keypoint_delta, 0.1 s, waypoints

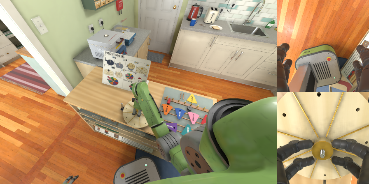R 20 704 377, 0 100 1, -35 1 -94, 33, tips 18 -25 131, 18 25 130, -18 25 131, -18 -25 130. L -413 930 -84, 0 100 0, -4 0 100, 126, tips 18 74 147, 18 -74 147, -18 -74 147, -18 74 147. Base. Head -20 52. Camera 1614, 2 79 62, 100 -2 0

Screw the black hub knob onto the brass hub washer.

R502484502498500493501499502t500500500i500500500m500500500r500500500 L499500500502501500501500500 B500500500 E502500
